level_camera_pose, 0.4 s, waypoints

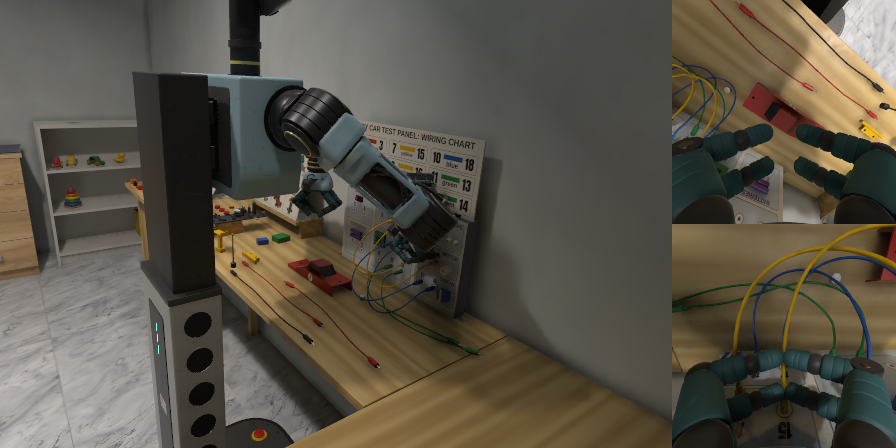R 227 471 1104, 2 100 2, -59 0 81, 0, tips 19 -8 107, 19 7 107, -19 8 107, -19 -8 106. L -37 376 1189, 0 100 0, -95 0 33, 19, tips 19 18 109, 19 -17 109, -19 -17 109, -19 17 109. Base. Camera 593, 2 31 95, 100 -5 0
R557618526502600502441500581000t500500500i500500500m500500500r500500500 L491594547500600500405500533019t500500500i500500500m500500500r500500500 B500500500

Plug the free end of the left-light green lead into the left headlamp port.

R551610520502600501450500587020t500490502i500510502m500510502r500490502
